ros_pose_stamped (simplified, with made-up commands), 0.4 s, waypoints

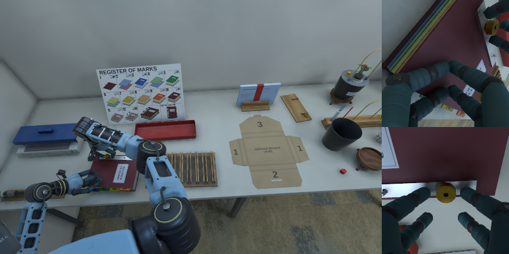R 585 -99 68, 7 -5 -100, 56 83 -1, 35, tips 19 -26 131, 19 26 131, -19 25 131, -19 -25 131. L 485 -13 55, 20 -66 -73, 20 -70 69, 0, tips 19 9 131, 19 -3 126, -19 -2 126, -19 10 131. Base. Camera -30 -237 909, 52 -26 -81, -48 -87 -3
right_pose: {position: {x: 0.5850, y: -0.0990, z: 0.0676}, orientation: {x: 0.295, y: 0.955, z: -0.016, w: 0.039}}
right_gripper: {position: 0.0351}
right_thumb: {thumb_x: 0.0190, thumb_y: -0.0255, thumb_z: 0.1309}
right_index: {index_x: 0.0186, index_y: 0.0258, index_z: 0.1307}
right_middle: {middle_x: -0.0186, middle_y: 0.0246, middle_z: 0.1305}
right_ring: {ring_x: -0.0186, ring_y: -0.0250, ring_z: 0.1306}
left_pose: {position: {x: 0.4848, y: -0.0129, z: 0.0548}, orientation: {x: 0.920, y: 0.133, z: 0.055, w: 0.365}}
left_gripper: {position: 0.0000}
left_thumb: {thumb_x: 0.0186, thumb_y: 0.0095, thumb_z: 0.1307}
left_index: {index_x: 0.0186, index_y: -0.0027, index_z: 0.1256}
left_middle: {middle_x: -0.0186, middle_y: -0.0020, middle_z: 0.1261}
left_ring: {ring_x: -0.0186, ring_y: 0.0102, ring_z: 0.1310}
base: {forward: 0.0000, left: 0.0000, turn_left: 0.000}

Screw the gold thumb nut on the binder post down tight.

right_pose: {position: {x: 0.5868, y: -0.0813, z: 0.0674}, orientation: {x: -0.241, y: 0.970, z: 0.006, w: 0.041}}
right_gripper: {position: 0.0354}
right_index: {index_x: 0.0186, index_y: 0.0261, index_z: 0.1306}
right_middle: {middle_x: -0.0186, middle_y: 0.0248, middle_z: 0.1306}
right_ring: {ring_x: -0.0186, ring_y: -0.0253, ring_z: 0.1307}
left_pose: {position: {x: 0.4844, y: -0.0129, z: 0.0486}, orientation: {x: 0.919, y: 0.134, z: 0.053, w: 0.367}}
left_gripper: {position: 0.0003}
left_thumb: {thumb_x: 0.0185, thumb_y: 0.0075, thumb_z: 0.1299}
left_index: {index_x: 0.0186, index_y: -0.0093, index_z: 0.1288}
left_middle: {middle_x: -0.0186, middle_y: -0.0080, middle_z: 0.1291}
left_ring: {ring_x: -0.0186, ring_y: 0.0066, ring_z: 0.1294}
base: {forward: 0.0000, left: -0.0001, turn_left: 0.000}
